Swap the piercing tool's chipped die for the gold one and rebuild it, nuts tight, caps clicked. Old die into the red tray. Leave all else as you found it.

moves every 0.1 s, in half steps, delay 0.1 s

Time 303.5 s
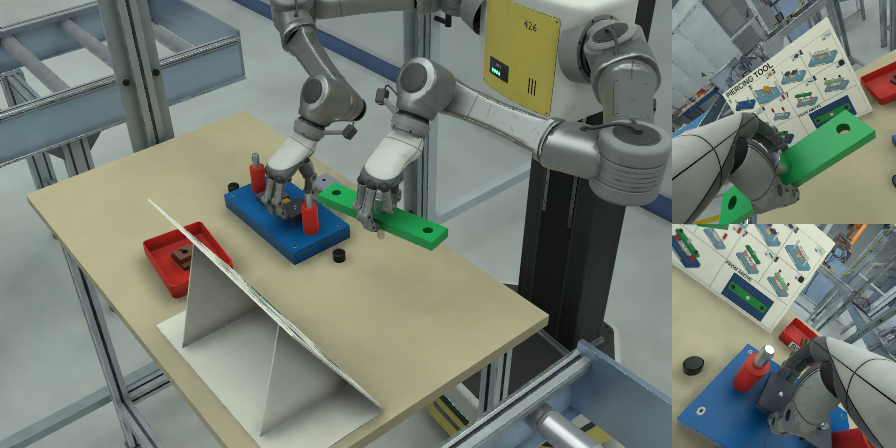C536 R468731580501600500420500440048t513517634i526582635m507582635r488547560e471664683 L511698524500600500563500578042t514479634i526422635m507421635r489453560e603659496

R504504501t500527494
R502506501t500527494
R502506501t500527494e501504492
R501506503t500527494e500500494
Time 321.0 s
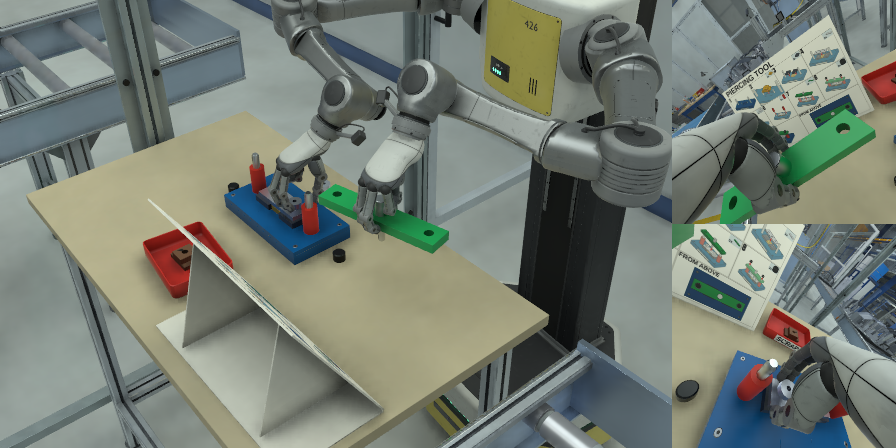C536 R472728581499600499405499469040t515527634i527582636m508584637r489543571e471662676 L511698523500600500563500578042t514479634i526422635m507421635r489453560e603659496

R447496464t500499500i499494500 Lt507456484
R488498416m500499500e512506419 Lt507456484
R536498426i500499500m500501500e514504420 Lt507456484
R569496471i500501500m500501500e509504456 Lt507456484
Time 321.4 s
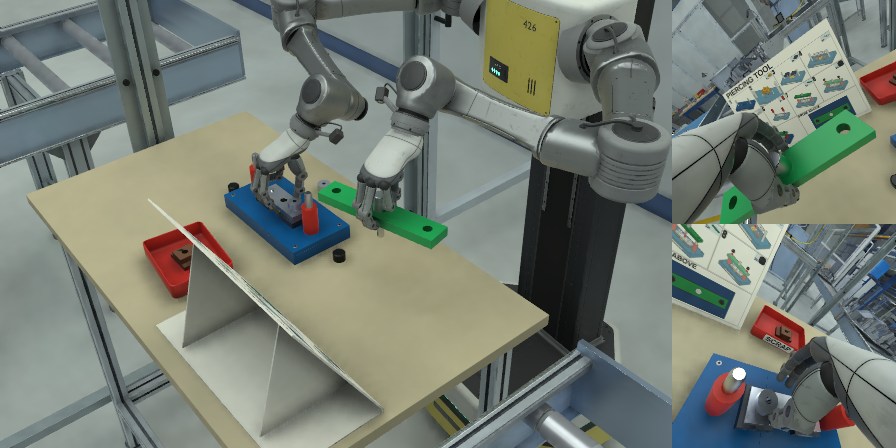C536 R463728580501600501405501469046t512514635i525576635m507576635r489543571e472662675 L511698524500600499563500578042t514479634i526422635m507422635r489453560e603659497

R556498537t502512499e496502516 Lt507456484
R515500588t501503500e486500568 Lt507456484
R468498582t500500499 Lt507456484
R437500533t500498500i499494499m499491498 Lt507456484
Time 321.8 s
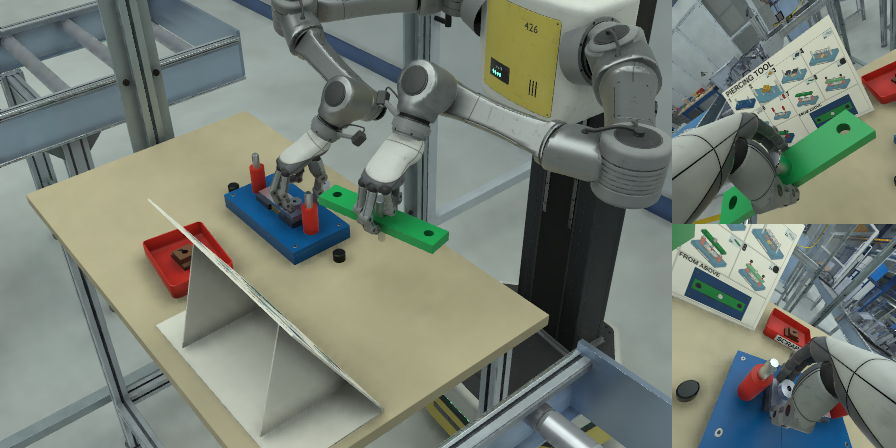C536 R473728581499600500405499469040t515526634i527582636m508584637r489543571e471661676 L511699523500600500563500578042t514479634i526422635m507422635r489453560e603659496

R449498467i499494499m500498499 Lt507456484
R488498416i500499500e512506419 Lt507456484
R536498424m500501500e515502422 Lt508456484
R572496470t502512499e509506456
